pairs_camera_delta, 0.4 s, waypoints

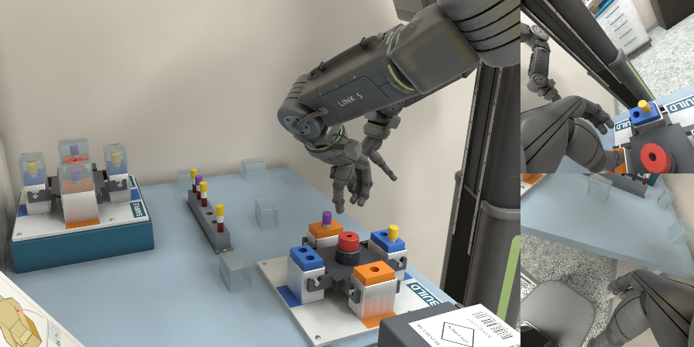R 273 27 1171, 39 92 12, -92 37 14, 81, tips 13 -10 103, 18 89 104, 3 90 105, -11 90 102, -24 88 86. L 146 48 797, 0 93 37, -73 26 -64, 32, tips 12 -17 105, 20 -61 105, 5 -61 105, -9 -34 53, -18 -33 48. Base. Camera 1287, 0 -93 -36

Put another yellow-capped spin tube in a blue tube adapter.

R: position x=+0 y=+0 z=+0 rotation rx=-0.1 ry=+0.0 rz=-0.1 thumb thumb_x=+0 thumb_y=+0 thumb_z=+0 | L: position x=-155 y=-22 z=+59 rotation rx=-0.4 ry=-14.0 rz=-5.5 grip=+1 thumb thumb_x=+0 thumb_y=+0 thumb_z=+0 index index_x=+0 index_y=+0 index_z=+0 middle middle_x=+1 middle_y=+0 middle_z=+0 ring ring_x=+0 ring_y=+0 ring_z=+2 little little_x=+0 little_y=+0 little_z=+2 | base forward=+0 left=+0 turn_left=+0.0
